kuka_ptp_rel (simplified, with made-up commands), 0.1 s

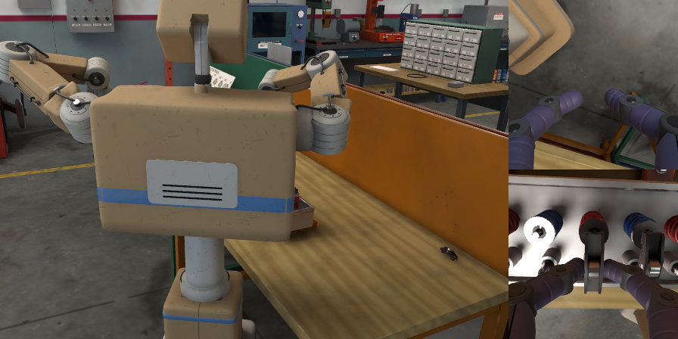R joints 109 6 -121 78 -67 24 -49, 442 -148 164, -2 -2 -100, -86 -51 2, 10, tips 0 -13 146, 0 14 146. L joints 129 58 -124 134 -77 14 37, 285 353 201, 0 0 -100, 56 83 0, 18, tips 0 18 146, 0 -17 146. Torso joints 594. Base. Camera -1005 -193 750, 93 7 -37, 9 -100 3

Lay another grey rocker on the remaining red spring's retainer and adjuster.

R: PTP_REL {A1 -0.08, A2 0.21, A3 -0.02, A4 0.25, A5 0.09, A6 -0.20, A7 0.04}
R: GRIP(0.0)
L: GRIP(18.4)
